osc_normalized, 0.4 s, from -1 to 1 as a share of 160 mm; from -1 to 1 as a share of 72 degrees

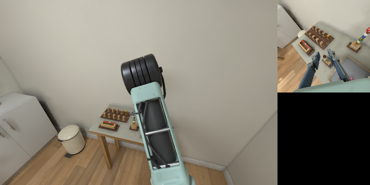R 626 -6 182, 58 29 -76, 45 -89 0, 34. Base. Camera 7 113 754, 83 -21 -52, -25 -97 0

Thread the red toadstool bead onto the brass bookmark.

[-0.068, -0.040, 0.013, 0.000, 0.000, 0.000, 0.51, 0.000, 0.000, 0.000]
